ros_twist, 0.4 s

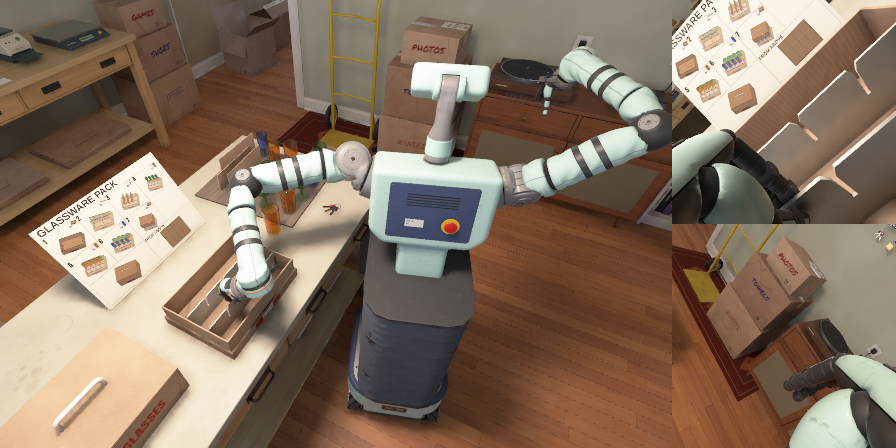R 429 -348 1153, 0 0 -100, 100 0 0, 81, tips 13 -10 103, 18 89 104, 3 90 105. L -242 515 857, 4 6 -100, -23 -97 -7, 2, tips 12 -30 104, 18 -42 106, 3 -45 105. Base. Camera -794 130 1768, 69 11 -71, 15 -99 -1

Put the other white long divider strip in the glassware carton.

right_twist: {linear: {x: 0.000, y: 0.001, z: 0.000}, angular: {x: 0.00, y: 0.00, z: 0.00}}
right_gripper: {position: 0.081}
right_thumb: {thumb_x: 0.000, thumb_y: 0.000, thumb_z: 0.000}
right_index: {index_x: 0.000, index_y: 0.000, index_z: 0.000}
right_middle: {middle_x: 0.000, middle_y: 0.000, middle_z: 0.000}
left_twist: {linear: {x: 0.001, y: 0.001, z: -0.001}, angular: {x: 0.00, y: 0.00, z: 0.00}}
left_gripper: {position: 0.017}
left_thumb: {thumb_x: 0.001, thumb_y: 0.012, thumb_z: 0.000}
left_index: {index_x: -0.001, index_y: -0.028, index_z: 0.001}
left_middle: {middle_x: 0.000, middle_y: -0.014, middle_z: 0.000}
cmd_vel: {linear: {x: 0.000, y: 0.000}, angular: {z: 0.000}}
